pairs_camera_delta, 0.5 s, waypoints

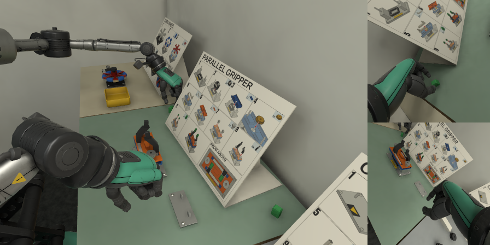R -90 139 447, -2 83 55, 65 -41 64, 10, tips 15 29 124, 15 65 125, 6 44 74, -10 41 66, -21 39 60. L -50 -84 990, -2 84 55, -91 -23 33, 15, tips 15 -25 125, 15 -67 126, 6 -43 74, -10 -40 66, -22 -39 60. Base. Camera 1342, 2 -84 -55

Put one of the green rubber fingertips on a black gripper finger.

R: position x=+0 y=+0 z=+0 grip=-1 thumb thumb_x=+0 thumb_y=+0 thumb_z=+0 index index_x=-1 index_y=+0 index_z=+0 middle middle_x=+0 middle_y=+0 middle_z=+0 ring ring_x=+0 ring_y=+0 ring_z=+0 little little_x=+1 little_y=+0 little_z=-1 | L: position x=+0 y=+19 z=+14 grip=+1 thumb thumb_x=+0 thumb_y=+0 thumb_z=+0 index index_x=+0 index_y=+0 index_z=+0 middle middle_x=+0 middle_y=+0 middle_z=+0 ring ring_x=+0 ring_y=+0 ring_z=+0 little little_x=+0 little_y=+0 little_z=+0 | base forward=+0 left=+0 turn_left=+0.0
